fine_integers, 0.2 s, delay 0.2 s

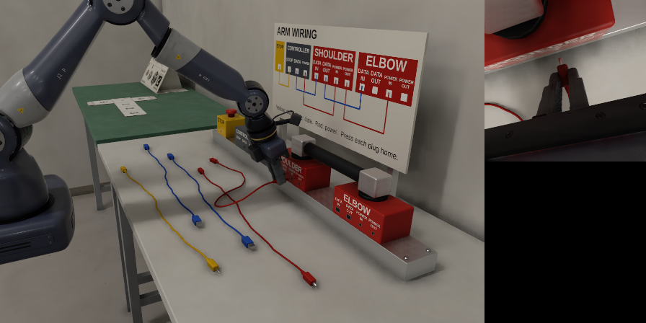R 657 -119 65, 35 0 -94, 0 -100 0, 12. Base. Camera 171 -921 467, 40 84 -36, 90 -43 0
65700,-11944,6515,-30900,56,-5618,1176,0,0,0

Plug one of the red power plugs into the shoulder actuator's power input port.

66773,-12055,6498,-30912,52,-5647,0,-2,6,0
